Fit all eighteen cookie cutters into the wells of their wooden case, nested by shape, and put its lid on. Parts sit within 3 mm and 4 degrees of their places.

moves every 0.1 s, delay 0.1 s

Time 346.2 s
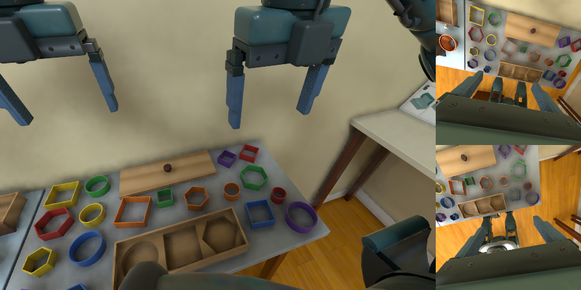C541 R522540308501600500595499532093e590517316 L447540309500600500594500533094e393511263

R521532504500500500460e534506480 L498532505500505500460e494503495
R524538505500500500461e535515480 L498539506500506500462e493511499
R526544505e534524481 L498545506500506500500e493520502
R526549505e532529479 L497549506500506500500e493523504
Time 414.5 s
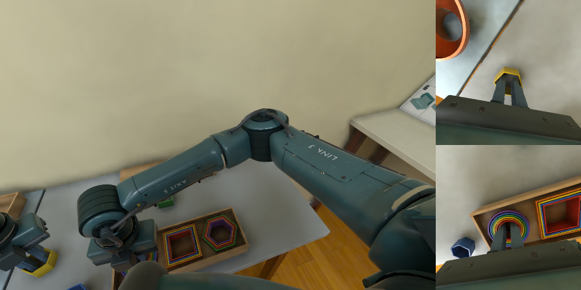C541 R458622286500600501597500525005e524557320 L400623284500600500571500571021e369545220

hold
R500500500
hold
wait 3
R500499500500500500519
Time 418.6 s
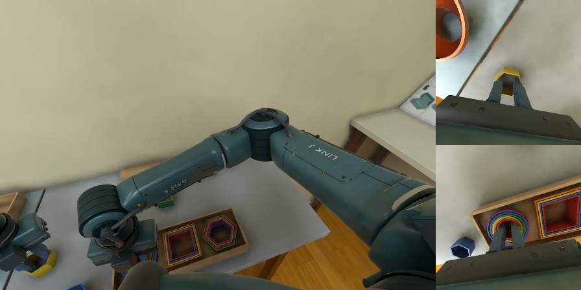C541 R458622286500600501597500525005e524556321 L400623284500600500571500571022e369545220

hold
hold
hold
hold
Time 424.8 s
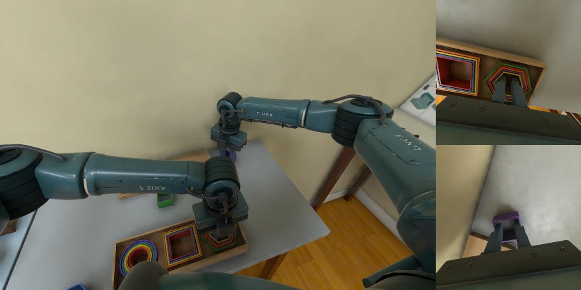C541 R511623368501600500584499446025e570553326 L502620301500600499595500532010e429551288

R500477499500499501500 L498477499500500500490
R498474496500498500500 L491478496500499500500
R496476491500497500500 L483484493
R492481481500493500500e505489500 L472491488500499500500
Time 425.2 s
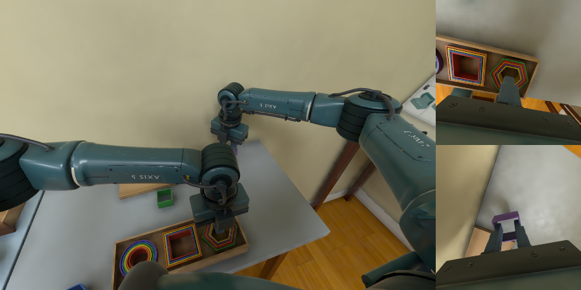C541 R510614367500600500585500447025e572549326 L500611300501600499595500533000e425546288

R488487470500490500500e504492500 L462497484500498500500
R484494459500486499500e502495500 L456500481500497501500
R481499451499483499500 L452501479500497501500
R480500448499482500500 L452500479500497500500
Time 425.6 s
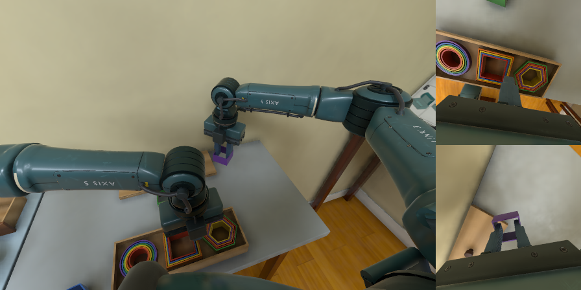C541 R505609353501600500592500462025e573546326 L484610293500600500594500535000e408544281

R479500447499482500500 L451500479500498500500
R479500447500482500500 L452500479500498501500
R479501447500482500500 L452501479500497501500e457492461
R479501447499482500500 L452501479
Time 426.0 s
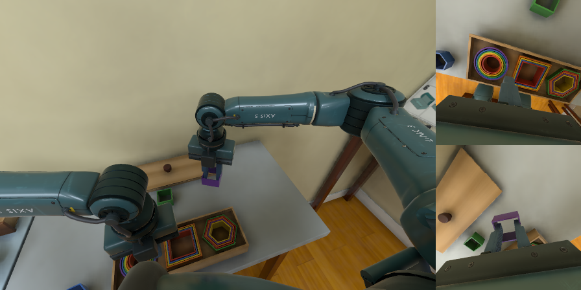C541 R496609331500600500599500487025e569547327 L464610284500600500592500539000e389543266

R479500447499482499500 L452500479500497500500
R480500448500482499500 L452500479
R480500448500482500500 L452501479499497501500
R482501454499484500500 L458502481
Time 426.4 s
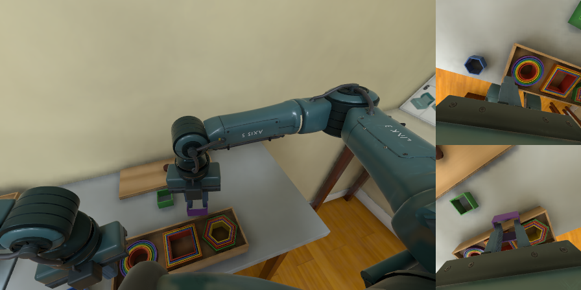C541 R487609309501600501599499513025e557549328 L444610274501600500591499542000e374541243

R485502461499487500500 L464504484500498501500
R489504472499491500500 L475507489
R493505482500494500500 L484509493500499500500
R497506493500497500500 L493508497
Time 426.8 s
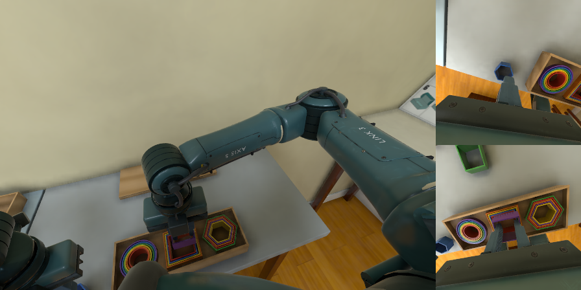C541 R481610295501600500595499530025e547550328 L431612268500600500590499544000e369542227

R499505498 L497506500
R500504500
R500503500 L500501500
hold
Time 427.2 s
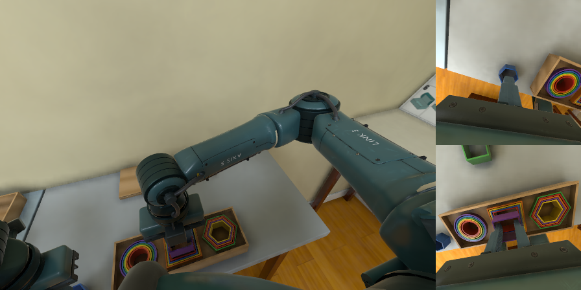C541 R481612293501600500595499532025e547551327 L429614268500600500590500545000e369542226

hold
hold
R499503501
R498506502
R499508501
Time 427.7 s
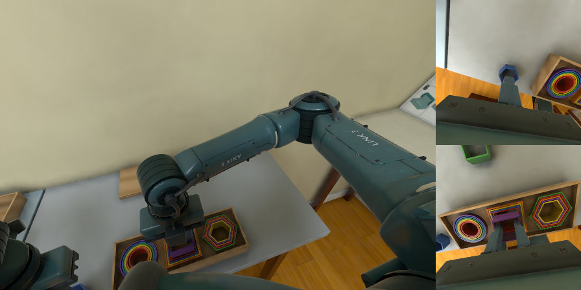C541 R481613294501600500595499532025e546552327 L429614268500600500590500545000e369543226

R500509500
R500511500
R500514500
R500514500
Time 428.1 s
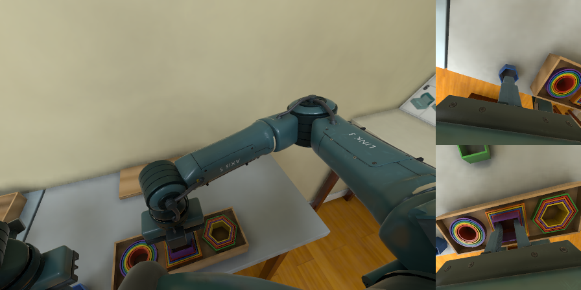C541 R480618294501600500595499532025e546554327 L429614268500600500590500545000e369543226

R500511500
R500507500
hold
hold
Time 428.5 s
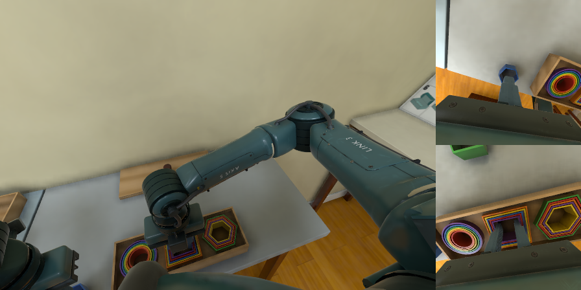C541 R481622294501600500595499532025e546556327 L429614268500600500590500545000e369543226

hold
R500502500500500500490
R500502500500500500490
R500501500499500500493
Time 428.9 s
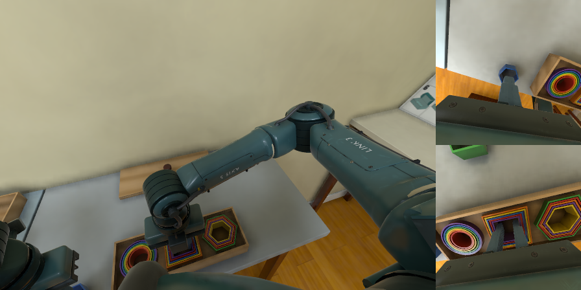C541 R481622294501600500595499532015e546556327 L429614268500600500590500545000e369543226

hold
R500499500500500500500
hold
hold
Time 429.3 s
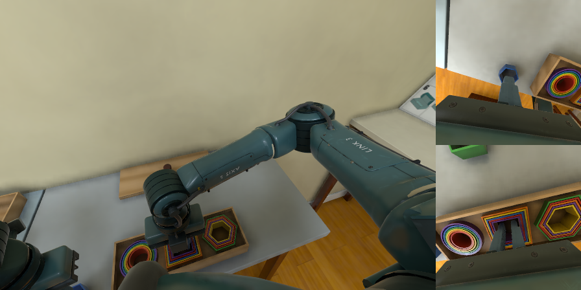C541 R481622294501600500595499532013e547556327 L429614268500600500590500545000e369543226

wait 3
R501495500
R501489500
R500481501
R499477502500500500486
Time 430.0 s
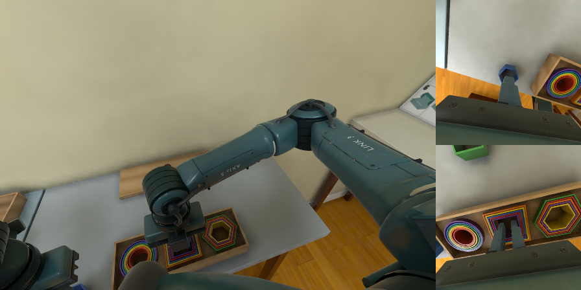C541 R481618294501600500595499532013e547554327 L429614268500600500590500545000e369543226

R496478509
R491483517500501500500
R485491529
R480497539500501500500
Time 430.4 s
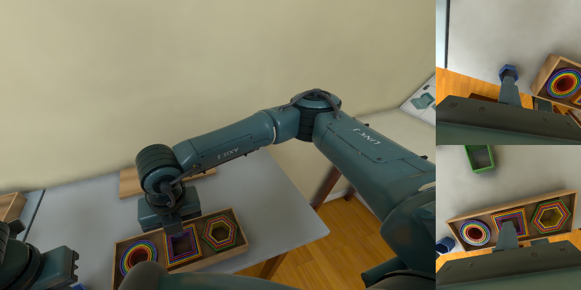C541 R477610301501600500595499531000e546550328 L429614268500600500590500545000e369543226

R476500547500502501500
R475501548
R477502544501502501500
R481504537
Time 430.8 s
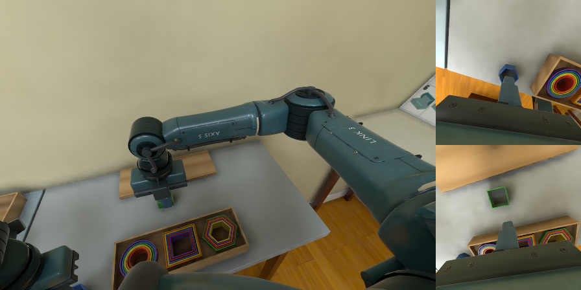C541 R468611320500600499596500528000e542549327 L429614268500600500590500545000e369543226

R486507527
R491509517
R496508508
R499506503
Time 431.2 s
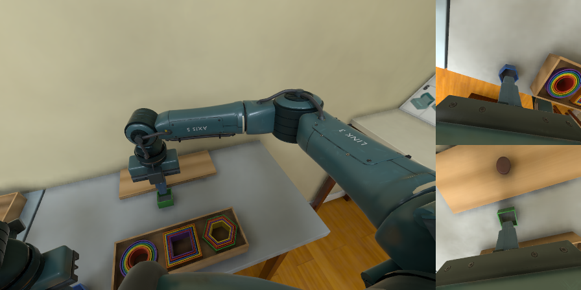C541 R464614328500600500596500528000e538550326 L429614268500600500590500545000e369542226

R500503500500501500500
hold
hold
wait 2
R500506500
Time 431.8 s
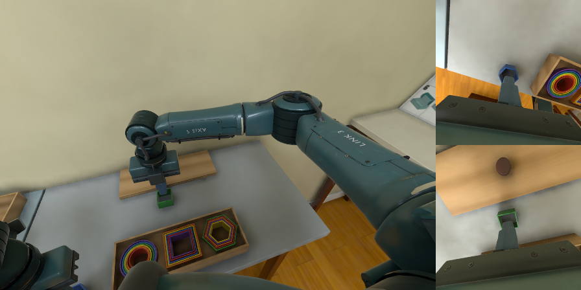C541 R464615328500600500596500527000e538551326 L429614268500600500590500545000e369543226

R500512500
R500517500
R500517500
R500515500
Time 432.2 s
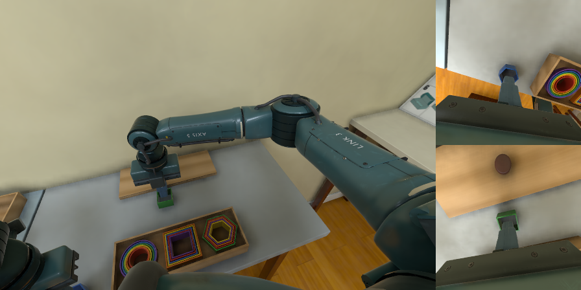C541 R464620328500600500596500527000e537554326 L429614268500600500590500545000e369543226

R500511500500500500523
R500507500
R500504500
hold
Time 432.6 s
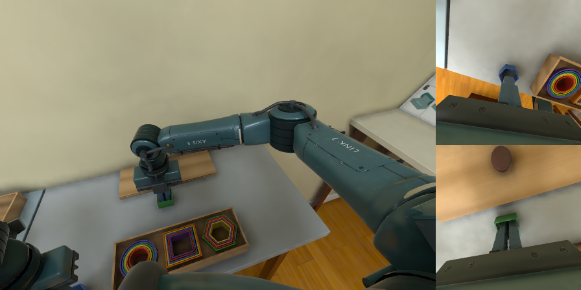C541 R464624328500600500596500527014e537555325 L429614268500600500590500545000e369543226

hold
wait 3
R500496500
R500491500
R500483501
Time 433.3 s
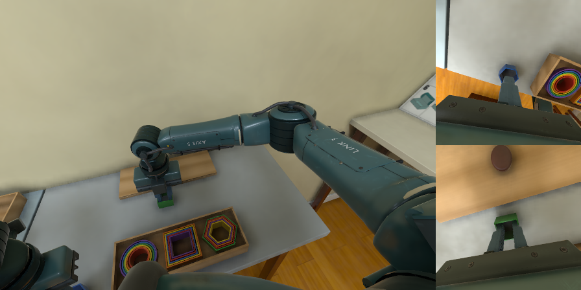C541 R464623328500600500596500527018e537555325 L429614268500600500590500545000e369543226

R501477500
R502474496
R504476492500499500500
R508483483
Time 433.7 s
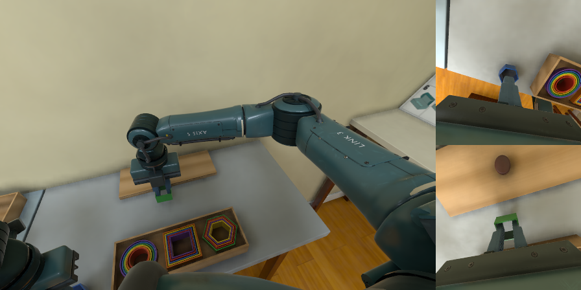C541 R464614327500600500596500527018e539550327 L429614268500600500590500545000e369543226

R513490475500499500500
R518496466500499500500
R521499460500498499500
R522500457499498499500
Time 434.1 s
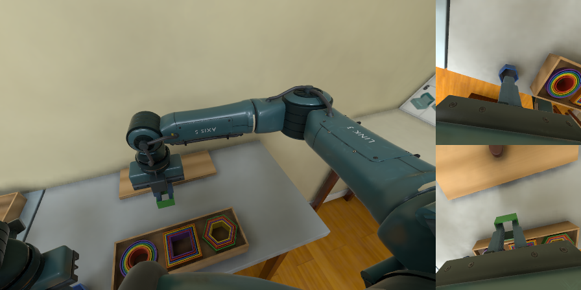C541 R470610316500600500596500529018e544549328 L429614268500600500590500545000e369543226

R521500458
R519502462499499500500
R517503467
R512504476499499499500
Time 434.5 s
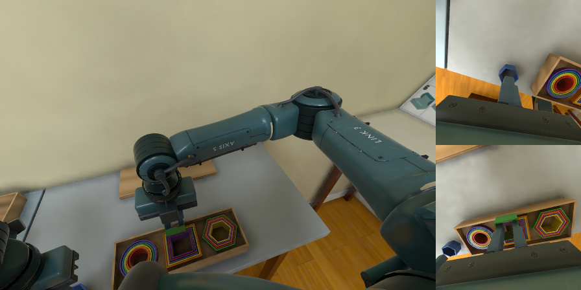C541 R478610299500600500595500531018e547550328 L429614268500600500590500545000e369543226

R507505486
R503505493
R501505498
R500504500
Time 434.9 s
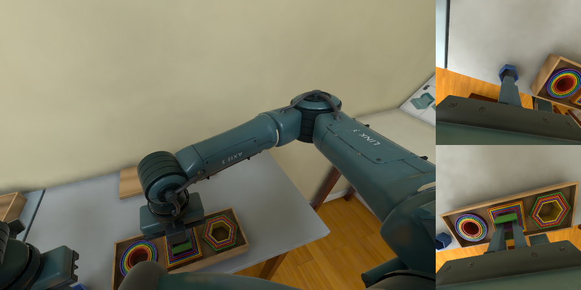C541 R481612293500600499595500532018e547551328 L429614268500600500590500545000e369543226

R500503500
R500502500
hold
hold
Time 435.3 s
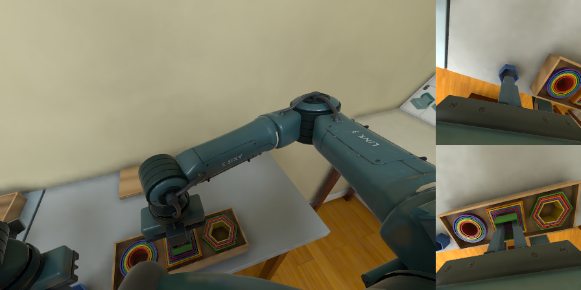C541 R481613294501600499595500532018e547552327 L429614268500600500590500545000e369543226

hold
R499502501501500500500 L500504500
R498504501 L501508500
R499506501 L501511500
R500508500 L500512500
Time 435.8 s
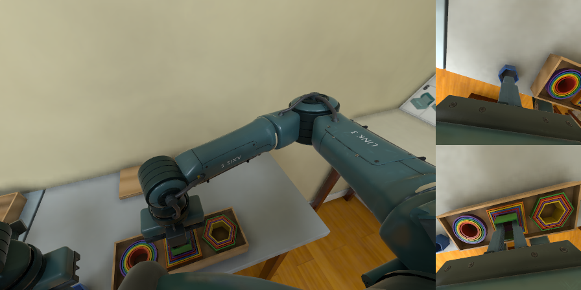C541 R480614294501600500595499532018e547553327 L430616268500600500590500544000e369544227

R500512500 L499512500
R500515500 L500512500
R500514500 L500510500e501500504
R501511499 L500507500e501498504
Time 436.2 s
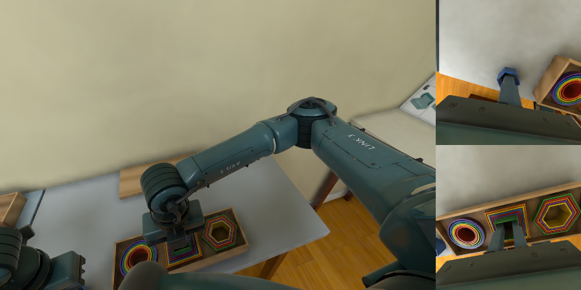C541 R481619294501600500595499532018e547555327 L430621268500600500590500544000e370545228

R500507500 L500504501e502500504
R500504500500500500491 L500503500500500500518e501503501
R500501500500500500491 L500502500
R500500500500499500492 L500502500
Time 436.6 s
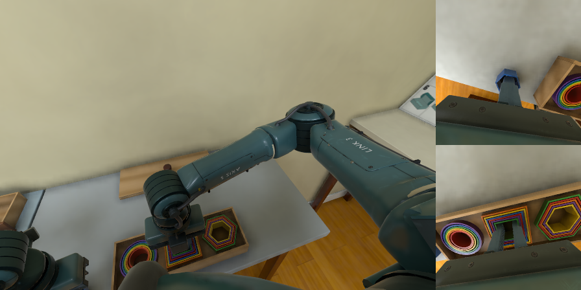C541 R481622294501600500595499532011e547556327 L430623268500600500590500544003e370545228

R500500500500500500491
hold
hold
hold
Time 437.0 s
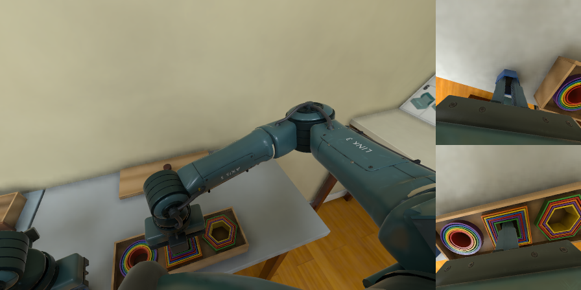C541 R481622294501600500595499532000e547556327 L430623268500600500590500544014e370545228

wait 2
R500496500 L500496500
R500490500 L500491500
R500483500 L500483500
R500477502 L501478499
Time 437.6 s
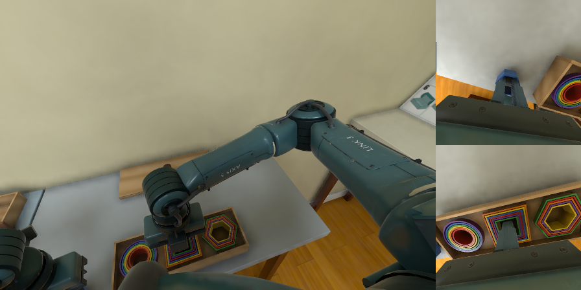C541 R481618294501600500595499532000e547554327 L430619268500600500590500545014e370544227

R499475508 L504475501
R498476516500499500500 L509477504
R495482530 L519483509500501500500
R493487542501500501500 L530489514500502500500
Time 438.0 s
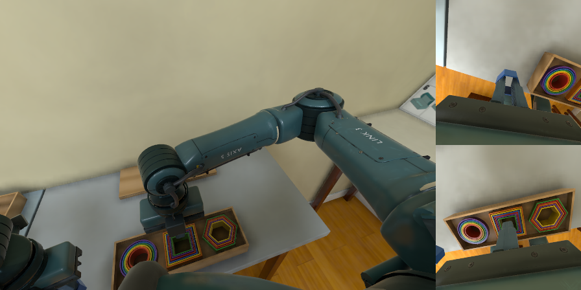C541 R480609300501600500595499532000e549549328 L434610270500600500590500544014e370541232

R492494551501500501500 L541495519500503500500e520497558
R491498555 L547499521499503500500
R490500558501500501500 L550500522500503500500
R490500559502500501500 L552500522500502500500
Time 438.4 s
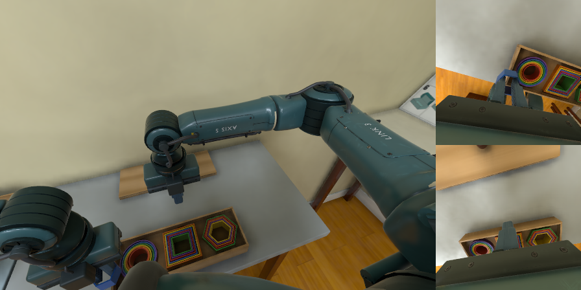C541 R476607323500600501595500532000e550547328 L452609278500600500591500540014e381541257

R490500558 L551500523500502500500
R490500556 L551500523500503499500
R491500551502500501500 L551500522500503499500
R492501543 L551500522501503499500
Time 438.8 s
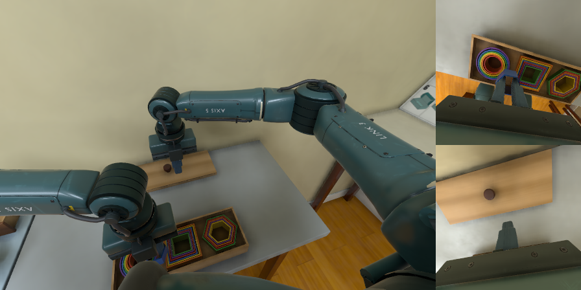C541 R472607346499600502595500532000e545546328 L473609288500600499593501537014e400543276

R494501531 L552500523501503499500
R496502519 L551500523500503499500
R498501508 L545500520
L538501517501502500500
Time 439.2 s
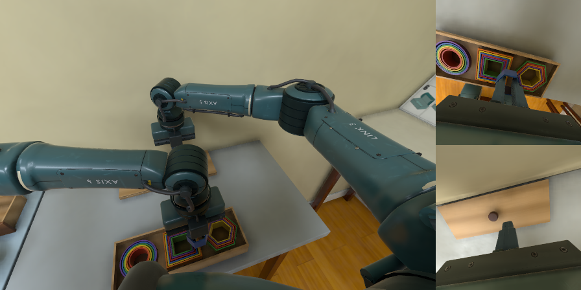C541 R471608355499600503595500532000e541546327 L494609297500600499594500534014e420545286

R500500500 L527504513
L516505508
L506506504500501499500
L502505501
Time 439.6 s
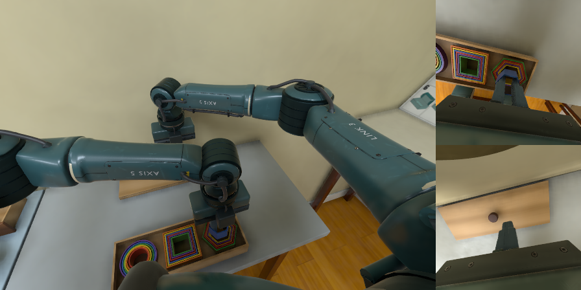C541 R471608355499600503595500532000e541546327 L502611301500600500595500532014e428546289

L500504501
L500503501
hold
hold
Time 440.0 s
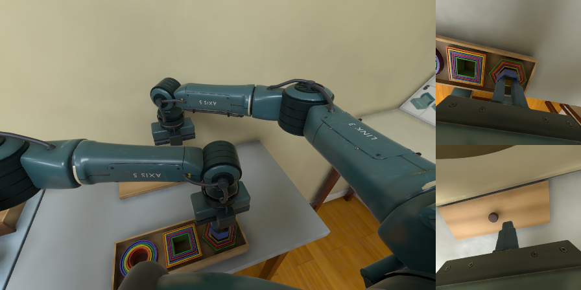C541 R471608355499600503595500532000e541546327 L502612301500600500595500532014e429547289

hold
L500503500500499500500
L500505501
L500507501
L500509500
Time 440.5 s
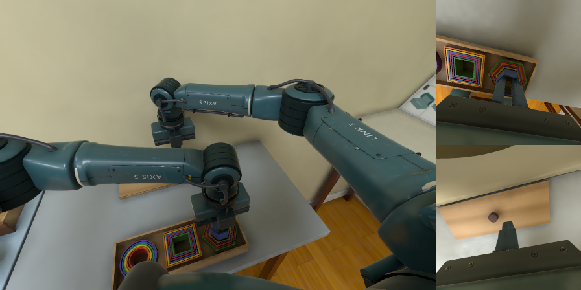C541 R471608355499600503595500532000e541546327 L502614301500600500595500533014e429548289

L500512499
L500515499
L500514500
L500511500
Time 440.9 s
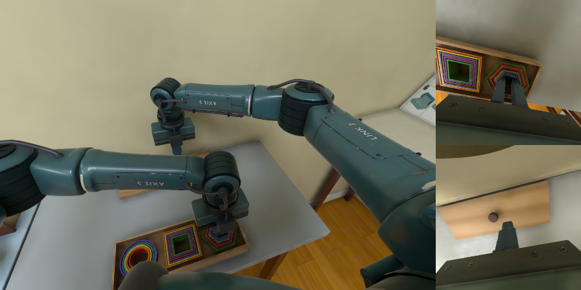C541 R471608355499600503595500532000e541546327 L502620301500600500595500532014e429551288

L500506500
L500504500
hold
L500501500500500500493
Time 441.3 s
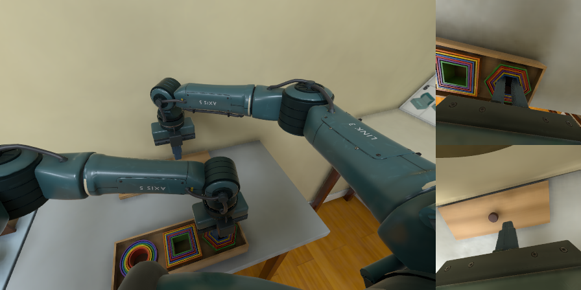C541 R471608355499600503595500532000e541546328 L502621301500600500595500532014e429552288

L500501500500500500493
L500501500500500500491
L500500500
hold
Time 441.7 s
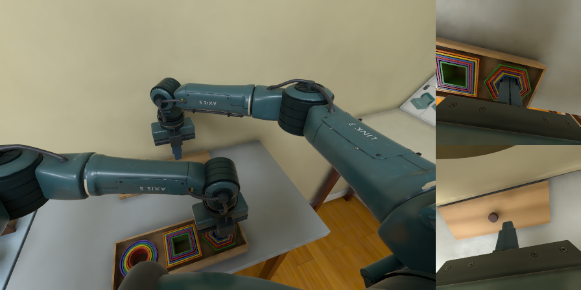C541 R471608355499600503595500532000e541546327 L502622301500600500595500532000e429552288

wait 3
R499500500500500500540 L500497500
R498500500500500500540 L500492500
R497500500500500500540 L500486500
R497500500500500500539 L499481500
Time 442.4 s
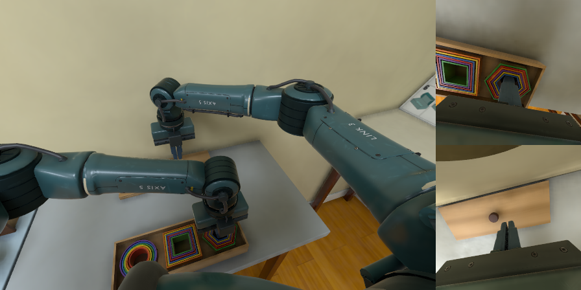C541 R470608355499600503595500532012e541546327 L502619301500600500595500532000e429550288

R496500500 L495476498
R495500499 L489473497500499500540
R494500499 L478474494500498500540
R494500499 L467476490500498500540
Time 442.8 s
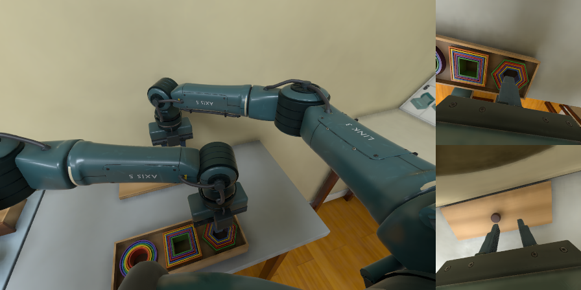C541 R468608355499600503595500532046e538546327 L499609300500600500594500533005e423545288

R494500500 L457481487500498500540
R494500499 L450487486500497501540
R494500499 L447494484500497501540e451491474
R495500500 L446498484499497500533e450493468
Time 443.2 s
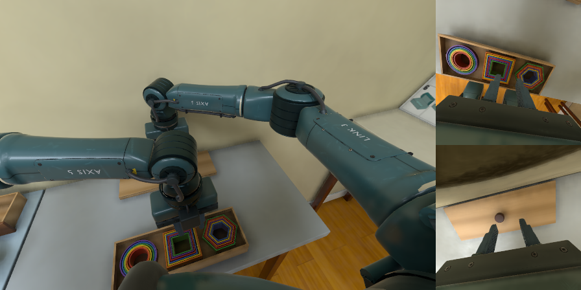C541 R466608354499600503595500532046e536547326 L481602295500600501593500537041e404540279

R495500500 L446500484499497500500
R494500499 L446500484499497501500
R494500499 L446500484500497501500
R495500500 L446500484500497500500
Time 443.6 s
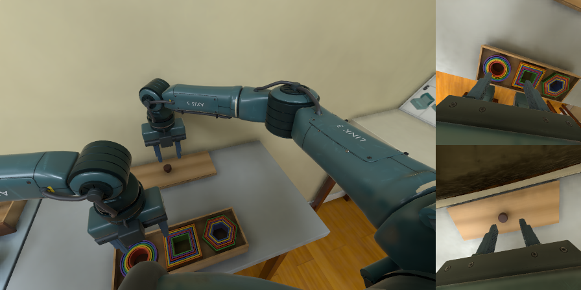C541 R464608354499600503595500532046e534547326 L458602288500600500591500541070e385539262

R495500500 L446501484500496500500
R494500499 L447501485499496501500
R495502499 L447501485499497501500
R496504500 L447500484500497501500
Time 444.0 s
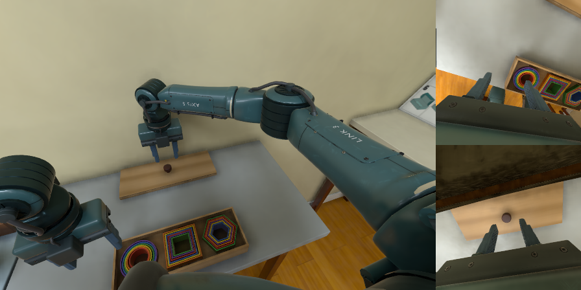C541 R461608354499600503595500532046e531547325 L436602281500600500589500545070e372539237

R497507500 L452500486500497501500
R498508500 L460501488
R499508500 L472501492499498500500
R500506500 L483501495
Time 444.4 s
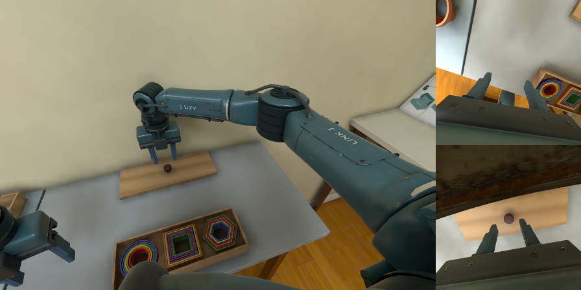C541 R460611354499600503595500532046e530548324 L418602275500600500588500548070e368540218

L492501498
hold
R500500500
hold
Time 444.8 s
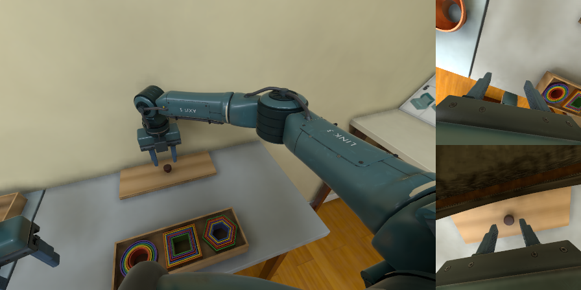C541 R460612354499600503595500532046e530549324 L415603274500600500587500549070e368540216

R500501500
R501506501500499500500
R502512502
R501517501
R500518501
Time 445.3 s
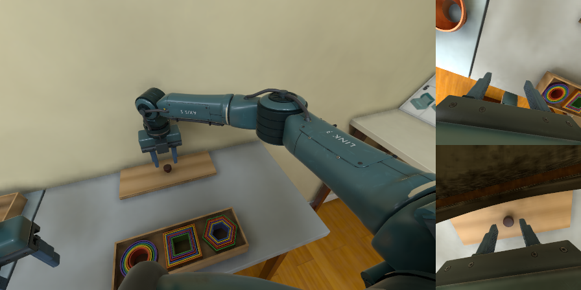C541 R461615354499600503594500533046e530551324 L415603274500600500587500549070e368540216

R500516500
R500512500500500500460
R500507500500500500460
R500503500500500500460
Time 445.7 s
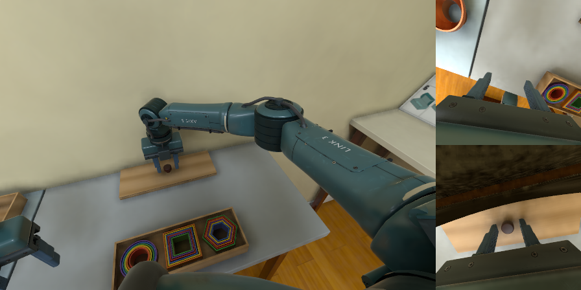C541 R461621354499600503594500533037e529553323 L415603274500600500587500549070e368540216

hold
R500501500
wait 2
R500497500
R500492500
